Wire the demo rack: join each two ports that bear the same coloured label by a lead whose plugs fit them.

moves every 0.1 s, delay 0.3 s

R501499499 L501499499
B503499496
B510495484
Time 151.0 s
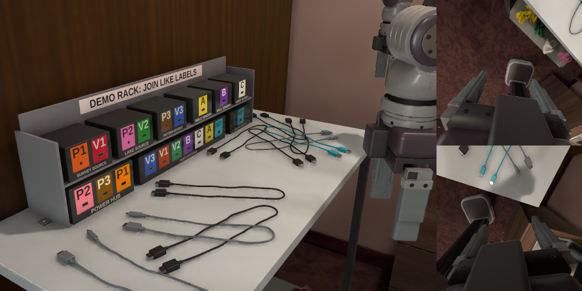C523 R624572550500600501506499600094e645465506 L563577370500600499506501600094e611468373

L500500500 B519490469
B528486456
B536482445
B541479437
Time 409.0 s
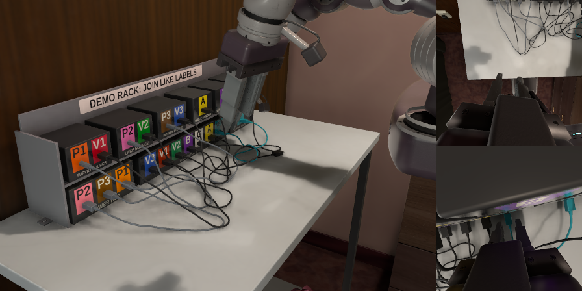C523 R511611555468592523558500581027e572511515 L512554408479595521569500573030e575452393

R521497491494528495500
R521498490495529497500
R521498490496529498500
R522498489497528498500
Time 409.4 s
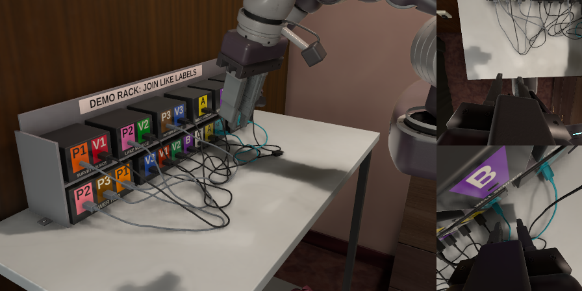C523 R517609552482595525582500557032e571506512 L512554408479595521569500573030e575452393

R521499489498529499500
R521500488499529499500
R521500488501528499500
R521502488503528499500
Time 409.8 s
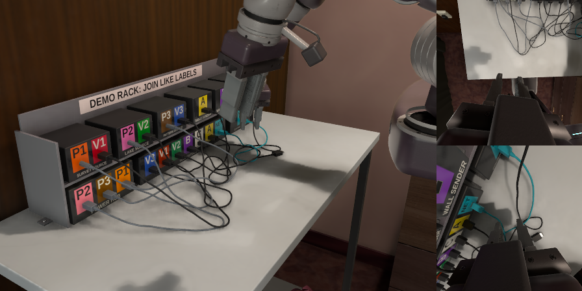C523 R528608547497597523599500512032e572503510 L512554408479595521569500573030e575452393

R521503488504529499500
R520505488505528498500
R519506488506528496500
R518508488507528495500
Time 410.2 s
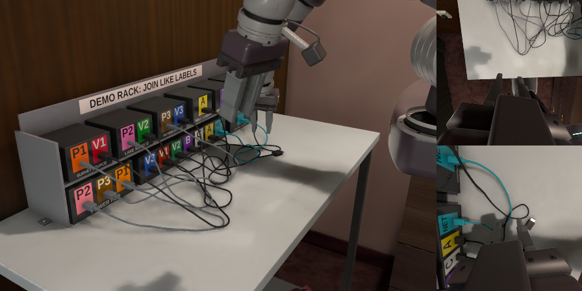C523 R537609542509597524595500468032e572501507 L512554408479595521569500573030e575452393

R517509488506527494500
R514507490505522495500
R510506492504516496500
R506504495502509498500
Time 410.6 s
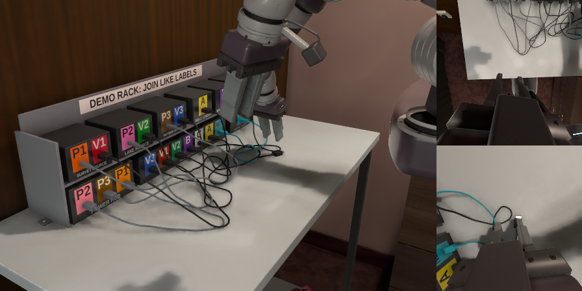C523 R545612537525593526573500431032e570504504 L512554408479595521569500573030e575452393

R503501498500504499500
hold
hold
hold
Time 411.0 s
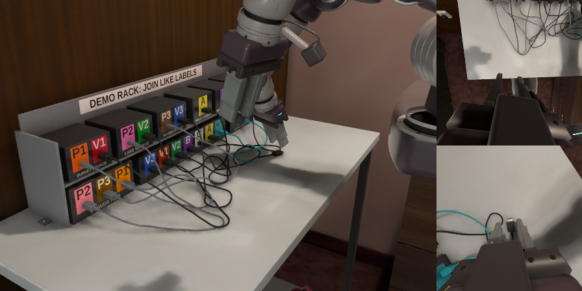C523 R548615534535591524557500418032e568509503 L512554408479595521569500573030e575452393

R498505498
R496512496500501500500
R497514497
R499513499
R501510499
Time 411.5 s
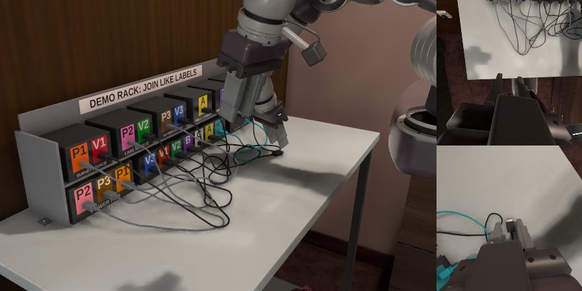C523 R548615534535591523556499417032e568511503 L512554408479595521569500573030e575452393

R501506499
R501502500
R501501500
hold
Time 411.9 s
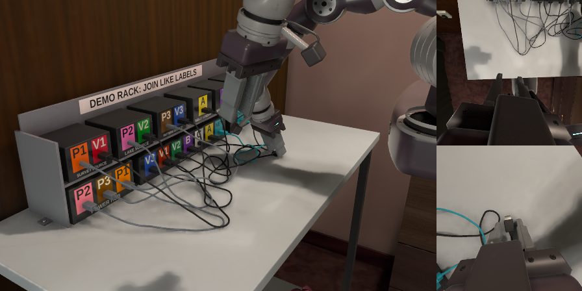C523 R547622533536591523555499417032e567516503 L512554408479595521569500573030e575452393

hold
R501501500500500500468
hold
hold
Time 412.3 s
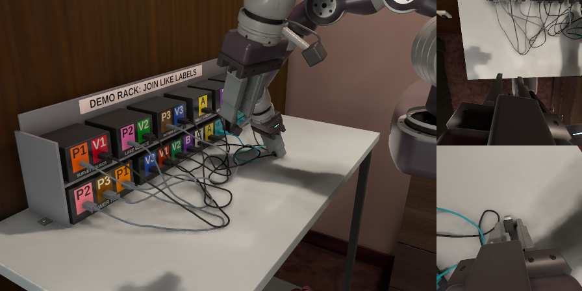C523 R547623533535591523555500417032e566517503 L512554408479595521569500573030e575452393

hold
hold
hold
hold
hold
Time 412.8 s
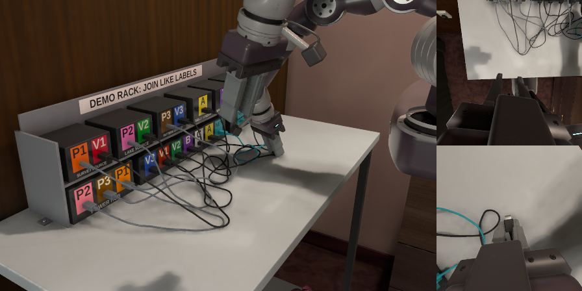C523 R546623533535591523555500417019e566517503 L512554408479595521569500573030e575452393

R502495500
R501488500499499501500
R499482502499493502500
R498479504497486503500
R497478506495479505500
R495479509494475506500
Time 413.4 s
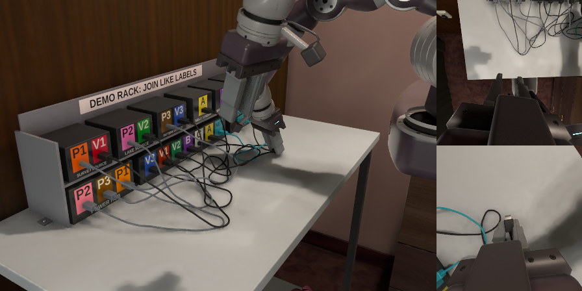C523 R546620533534591523556500417019e567514503 L512554408479596521569500573030e575452393

R494480510494473505500
R492481511494472504500
R491481512494472503500
R490482512495472502500
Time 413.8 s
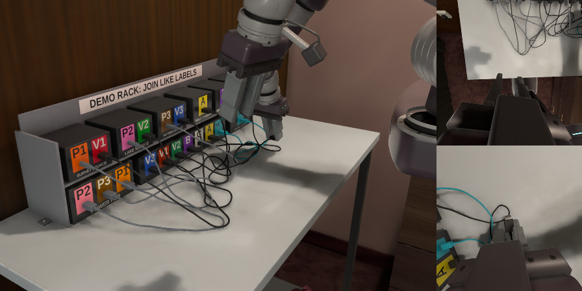C523 R544610536519595525581500442019e571502503 L512554408479595521569500573030e575452393

R490483512497472501500
R489483512498472500500
R488484512500471500500
R486485513501471501500
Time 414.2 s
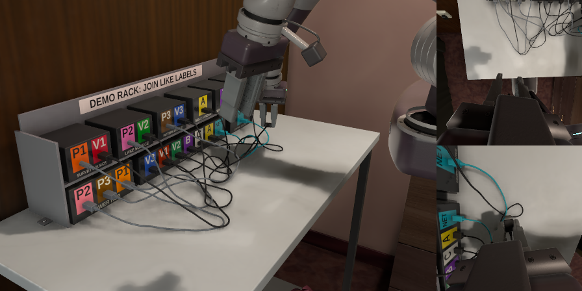C523 R540603541506597523597500476019e576494506 L512554408479595521569500573030e575452393

R485486513502471501500
R484488512504471501500
R484490511506472503500
R483491511506472504500
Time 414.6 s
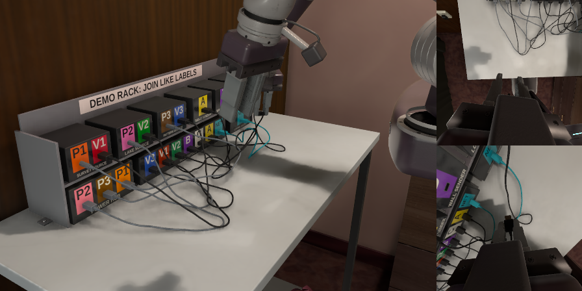C523 R534596547495597523598500520019e578490509 L512554408479595521569500573030e575452393

R482492511506472505500
R482495511506473506500
R482497512505477506500
R483498512504482505500
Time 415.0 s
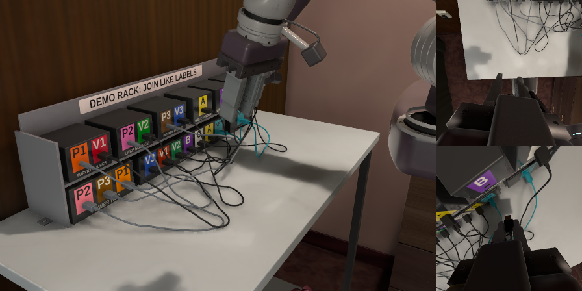C523 R525592552479595525577500564019e579489510 L512554408479595521569500573030e575452393

R486499509502490503500
R491501505
R495500503
R498499501
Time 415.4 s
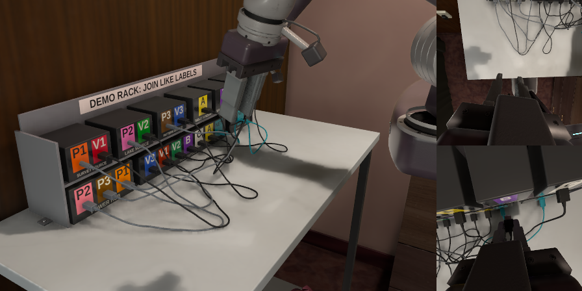C523 R518591557466591523555499584019e579491514 L512554408479595521569500573030e575452393

hold
hold
hold
R501499500500499500500
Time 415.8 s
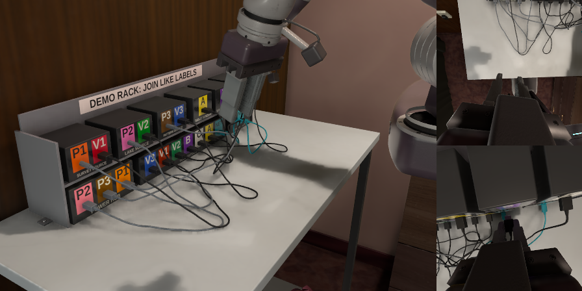C523 R515591559465591522553500585019e578494515 L512554408479595521569500573030e575452393

hold
hold
R499499505
R497498509
R496500508
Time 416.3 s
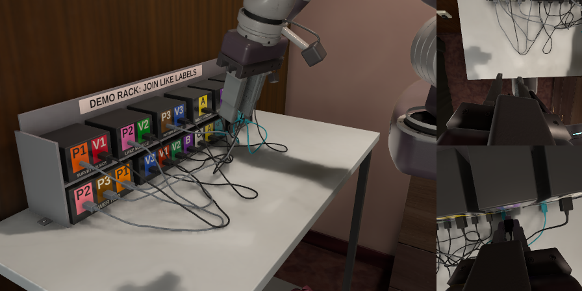C523 R515591559464591522552500585019e578494515 L512554408479595521569500573030e575452393

R496501505
R496501503
R495500503
R495500503500500501500
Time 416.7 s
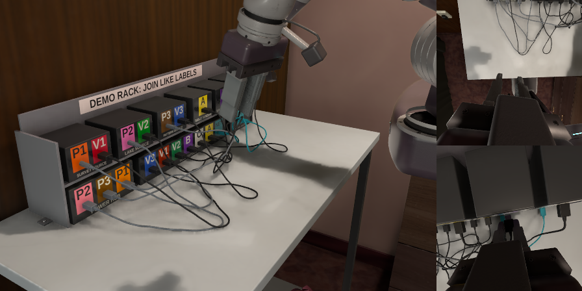C523 R513591562465591522552500585019e578496516 L512554408479595521569500573030e575452393

R493500505
R489499507501500501500
R488499508502500502500
R489499507
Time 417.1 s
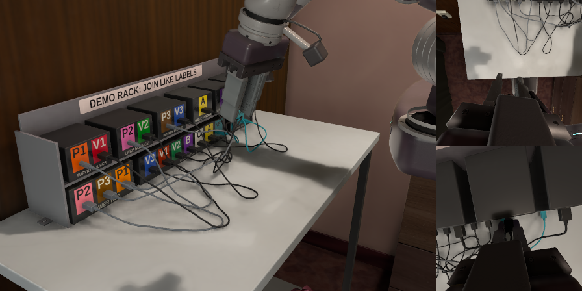C523 R511592563464591522552500585019e577498517 L512554408478595521569500573030e575452393

R491498506
R496498503501500502500
R501499500501500501500
R502499499
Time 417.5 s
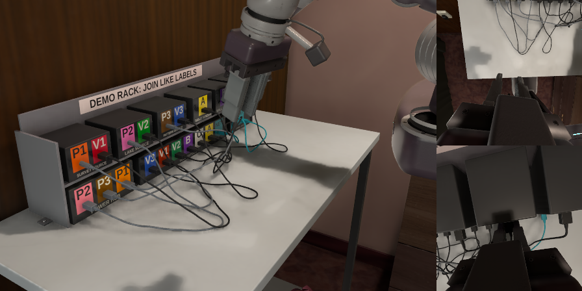C523 R510592564465591522552500585019e576501518 L513553407478595521569500573030e575452393

hold
hold
R501499499500500500513
hold
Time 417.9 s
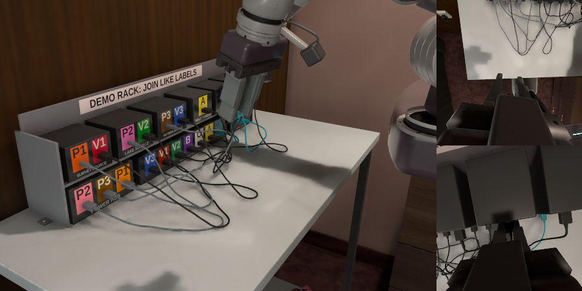C523 R510592564464591522552500585019e576499517 L511554408479596521569500573030e575452393

hold
hold
R503497499
R507490496502499500500
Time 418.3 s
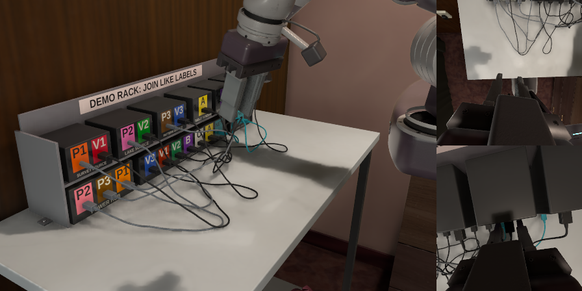C523 R510592564464591522552500585032e576499517 L512554408479595521569500573030e575452393

R512482492504498500500
R524478484507496500500
R537477477509493499500
R542476474509492501500
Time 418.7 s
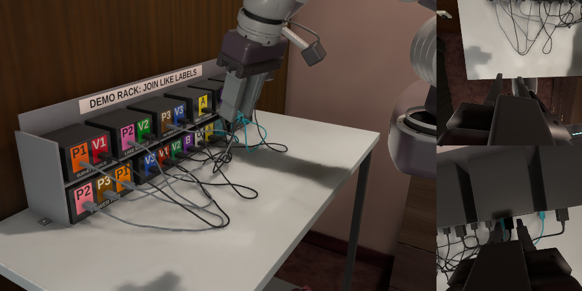C523 R512589563464590524551498586032e577497516 L512554408479596521569500573030e575452393

R543477474507492503500
R543477475505492505500
R543476476504493507528
R542475475502494510500
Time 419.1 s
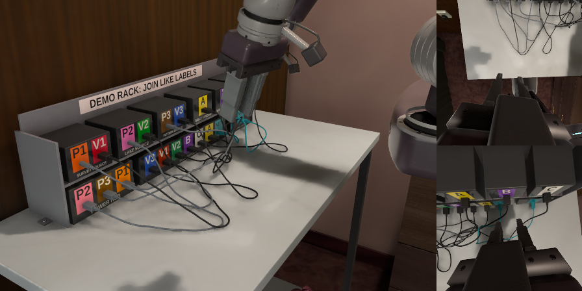C523 R527579553459586531543487590032e587480509 L512554408479596521569500573030e575452393

R542475476501495511500e540475485
R543475476500496512500
R542475477499497514500
R536478481497498515500
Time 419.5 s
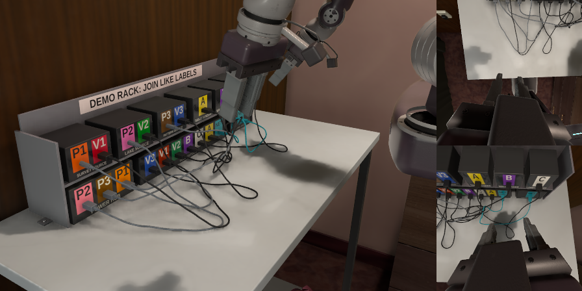C523 R546568543445578531535488593060e603465502 L512554408479596521569500573030e575452393

R527484486496499514500
R514491493498500509500
R504498498499500503500
R500500500
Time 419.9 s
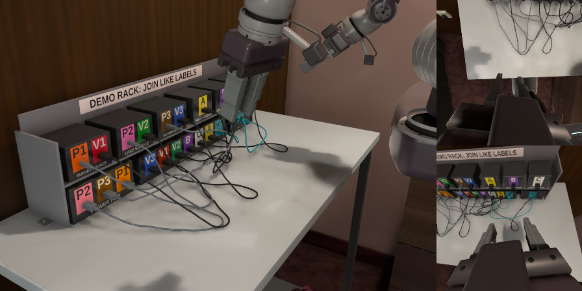C523 R563558534429565527533497594060e619458496 L512554408479595521569500573030e575452393

hold
R499501500500500500467
R496509501
R491520503500501500500
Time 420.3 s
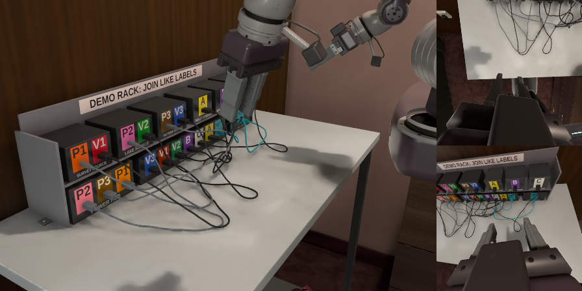C523 R565557533426561526533500594060e622457496 L512554408479595521569500573030e575452393

R482533507501502501500
R476545509501502501500
R474550509501502501500
R473550509501502501500
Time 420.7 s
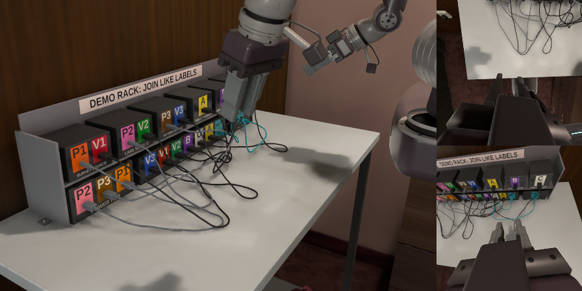C523 R562563534426561527534500594027e618461500 L512554408478595521569500573030e575452393

R473549510501502501500
R471547512501503502500
R469544514
R465540517501502501500
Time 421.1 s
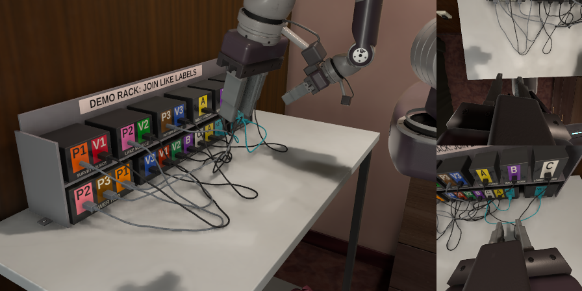C523 R549586538425560529536500593027e602480513 L512554408478595521569500573030e576452393

R460533520501503501500
R457526521501503501500
R459517519501502501500
R464510516500502501500
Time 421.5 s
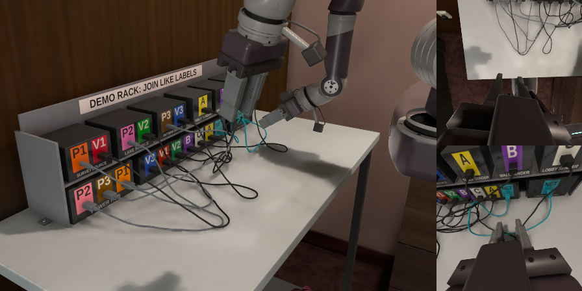C523 R534605545425558532539500592027e588501518 L512554408478595521569500573030e576452393

R473504513500502501500
R483501508501502501500
R491499505
R496499502
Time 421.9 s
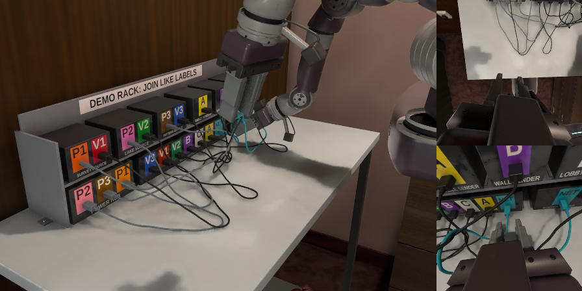C523 R518612552425557534542500591027e580514518 L512554408479595521569500573030e576452393

hold
hold
hold
R497499502500502500500
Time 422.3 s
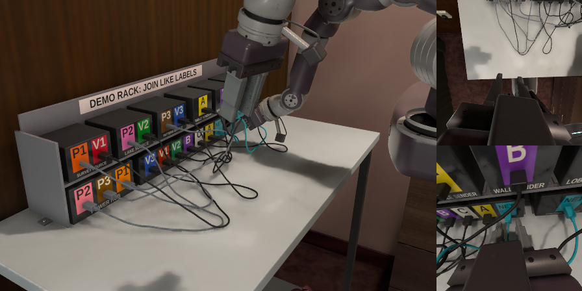C523 R513613555426556536543500590027e578517517 L512554408479595521569500573030e576452393

R493500504500504500500
R492501504500504500500
R492501503500504500500
R492500503500505500500
R493500502500505500500
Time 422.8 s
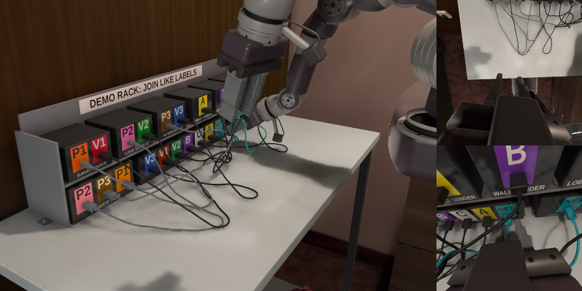C523 R511613556427556538546500589027e577518516 L512554408479595521569500573030e576452393

R496500502
hold
hold
R501499500500500501473
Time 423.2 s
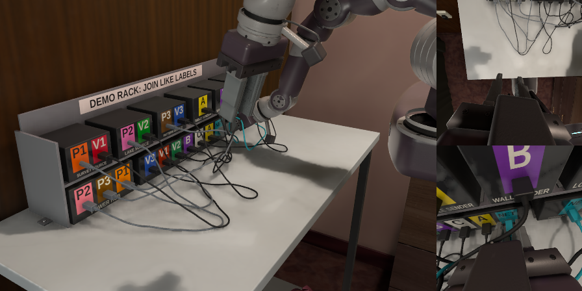C523 R507614557429556543552500585027e575520514 L512554408479595521569500573030e576452393

hold
R501499499
hold
hold
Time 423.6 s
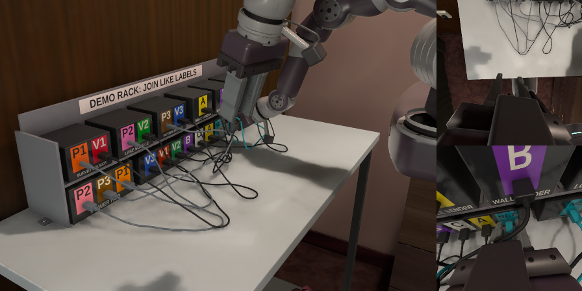C523 R507614557429556543552500585024e575520514 L512554408479595521569500573030e576452393

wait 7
R498498500
R496498502
R493498504501500501500
R493498504
R493498504
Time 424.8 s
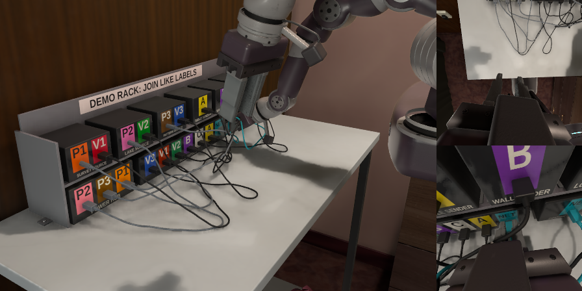C523 R507614557429556543552500585014e574520514 L512554408479595521569500573030e576452393

hold
hold
R494498504
R496498502
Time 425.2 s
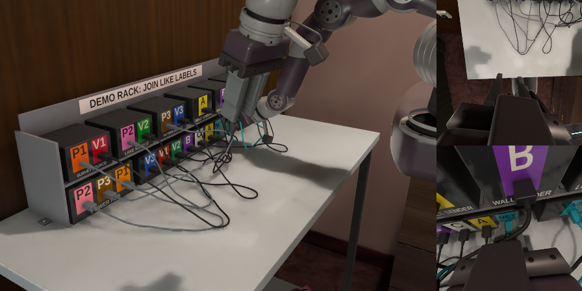C523 R506614557430556543553500585014e574521514 L512554407478595521569500573030e575452393

R499498501
R499498500500500501500
hold
hold
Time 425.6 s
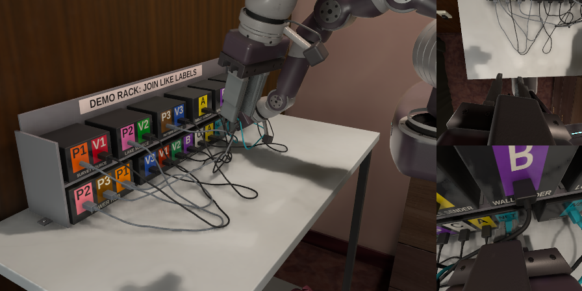C523 R506614557430556544553500585014e574521514 L512554408478595521569500573030e575452393

R501499499500500500500
hold
hold
hold
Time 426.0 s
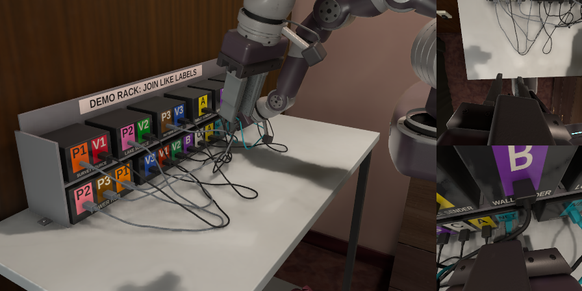C523 R506614557430556543553500585014e574521514 L512554408479595521569500573030e575452393

R501499499500500500513
hold
hold
R505497498500497501500
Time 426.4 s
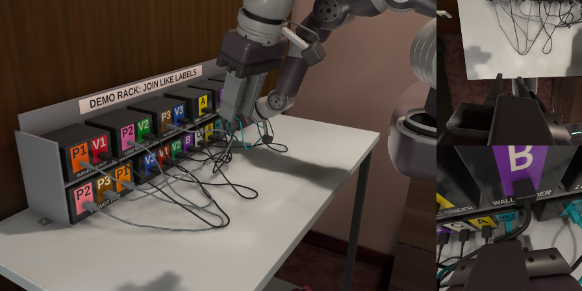C523 R506614557430556544553500585014e574521514 L512554408479595521569500573030e576452393

R511496495500495501500
R515496494500494500500
R516496493500493500500
R516496493500495500500
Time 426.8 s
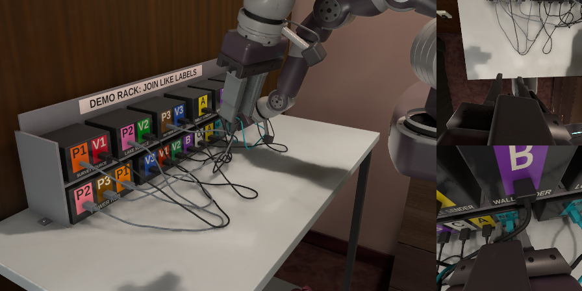C523 R507614557429556542551500586027e575520515 L512554408479595521569500573030e576452393

R518497492500497499500
R524494489500498499500
R533491485499498499533
R541484481499498499500
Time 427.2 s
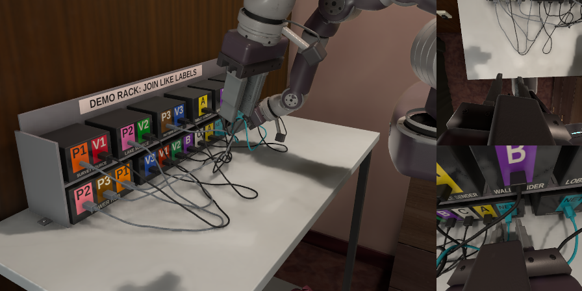C523 R513613554425556536544500590027e578516517 L512554408479595521569500573030e576452393

R545477478500498499500
R543469479500498499500
R539462481499498499500
R535457483499498499500
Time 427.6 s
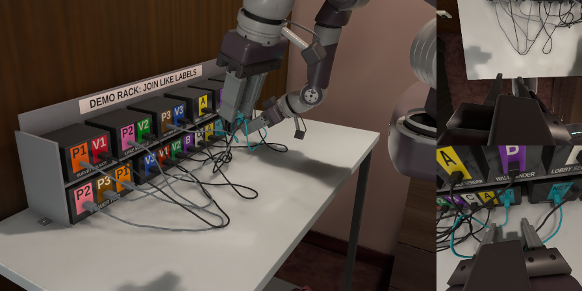C523 R525609549425557533541500591053e584508518 L512554408479596521569500573030e576452393

R532454486500498499500
R529451488500497499500
R528449489499497499500
R528449491499498499500
